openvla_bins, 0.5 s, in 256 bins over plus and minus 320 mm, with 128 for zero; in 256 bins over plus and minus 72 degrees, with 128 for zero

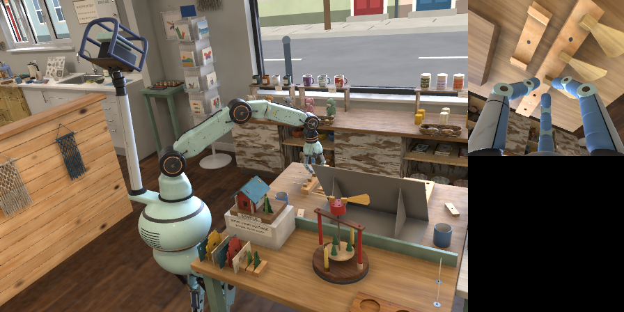R 401 63 1912, 18 90 40, -82 -9 57, 24, tips 0 -20 147, 17 10 147, -17 10 147. Base. Camera 987, -14 -90 -42

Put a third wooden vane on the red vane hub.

128 135 131 128 128 128 42 128 128 128 128 128 128 128 128 128 128 128 128
